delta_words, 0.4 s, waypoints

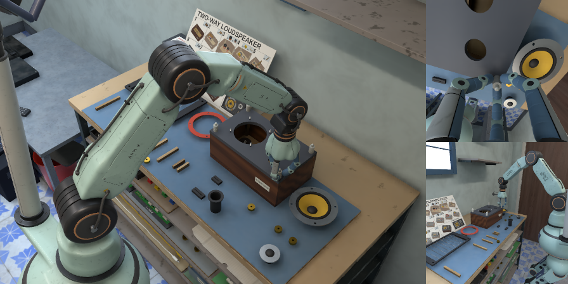R 195 965 871, 1 100 0, 54 0 -84, 15, tips 0 -16 145, 13 8 146, -14 8 145. Base. Camera 1115, 0 70 72, 100 0 0

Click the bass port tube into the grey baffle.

R left 1 up 8 open 7t500497501i504502501m497502501 B500500500
